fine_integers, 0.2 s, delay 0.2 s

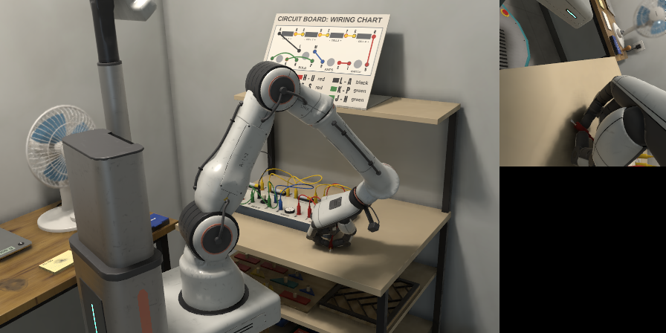R 497 32 751, 31 26 -91, -63 78 1, 0, tips 24 53 154, 26 80 155, 9 64 89, -14 60 80, -31 60 72. Camera -537 -967 1519, 56 75 -34, 79 -61 -5
49682,3175,75097,-9176,25841,2039,0,2409,5309,15385,2597,8018,15528,942,6377,8903,-1441,6010,7984,-3117,5977,7228

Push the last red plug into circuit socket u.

49699,1371,75163,-12500,24736,2303,0,2509,6009,15085,2689,7244,15271,942,6463,8812,-1446,6175,7808,-3065,5983,7206
